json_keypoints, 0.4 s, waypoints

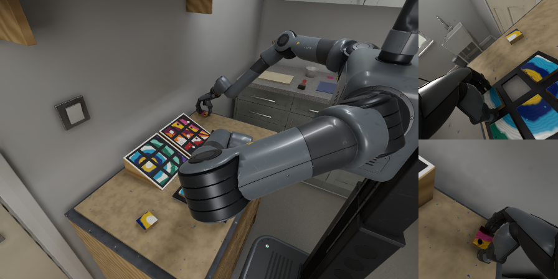R 721 -323 38, 0 0 -100, 99 -13 0, 53, tips 17 13 124, 27 83 125, 6 82 124, -13 40 66. L 349 220 48, -1 -10 -100, 0 -100 10, 45, tips 16 -15 123, 26 -77 124, 6 -76 125, -14 -42 57. Base. Camera 186 631 645, 37 -71 -60, -88 -48 3
{"right": {"points": [720.7, -323.8, 157.8, 684.7, -318.7, 37.8, 757.2, -328.0, 37.9], "thumb": [16.6, 12.6, 123.6], "index": [26.8, 82.6, 124.9], "middle": [5.6, 81.8, 124.4], "ring": [-13.1, 40.3, 66.4]}, "left": {"points": [349.7, 231.3, 167.4, 348.8, 187.4, 51.1, 348.6, 252.2, 44.9], "thumb": [16.2, -15.0, 123.4], "index": [26.3, -76.9, 124.2], "middle": [5.6, -76.4, 124.6], "ring": [-13.5, -42.4, 56.6]}, "base": [0.0, 0.0, 0.000]}

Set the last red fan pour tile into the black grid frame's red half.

{"right": {"points": [720.7, -323.8, 154.6, 695.5, -320.0, 34.5, 746.9, -326.6, 34.7], "thumb": [17.7, 23.5, 122.2], "index": [26.5, 75.4, 124.0], "middle": [5.6, 74.3, 123.3], "ring": [-13.1, 40.2, 64.7]}, "left": {"points": [349.8, 232.3, 165.3, 349.0, 195.6, 48.3, 348.8, 246.0, 43.4], "thumb": [17.8, -28.5, 121.7], "index": [26.4, -70.7, 123.5], "middle": [5.6, -67.8, 122.6], "ring": [-13.4, -42.4, 56.5]}}
